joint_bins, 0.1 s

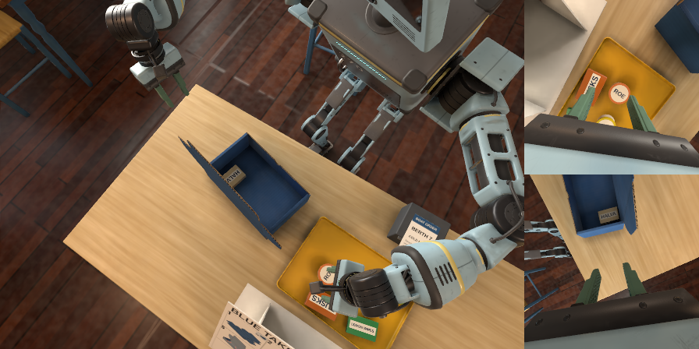R joints 136 43 -83 73 111 -99 -53, 590 -266 260, 1 30 -95, 100 -1 0, 40. L joints 130 48 -99 73 104 -80 -35, 631 338 120, 11 -19 -98, -86 -52 0, 58. Torso joints 352. Base. Camera 734 229 946, -21 -25 -94, -72 69 -2

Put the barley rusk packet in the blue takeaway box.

128 128 128 128 128 128 128 93 121 121 129 103 131 126 95 135 129 128 128 128
